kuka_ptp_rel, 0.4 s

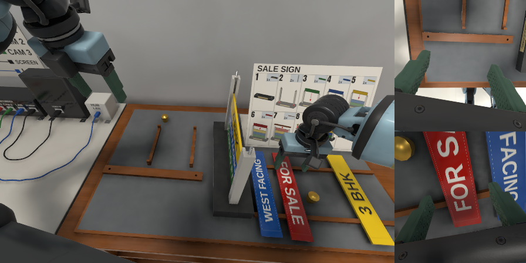R joints 114 31 -102 85 -90 77 44, 561 -176 88, 0 0 -100, -17 99 0, 72. L joints 126 61 -72 117 -83 105 -123, 449 297 342, 20 0 -98, -1 -100 0, 76. Torso joints 413. Base. Head 15 46. Camera 188 21 560, 67 18 -72, 26 -97 0

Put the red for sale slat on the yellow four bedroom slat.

R: PTP_REL {A1 -0.58, A2 0.63, A3 -0.22, A4 -0.07, A5 -0.41, A6 -0.59, A7 -0.59}
L: PTP_REL {A1 0.01, A2 -0.06, A3 -0.02, A4 -0.02, A5 -0.01, A6 0.01, A7 0.03}
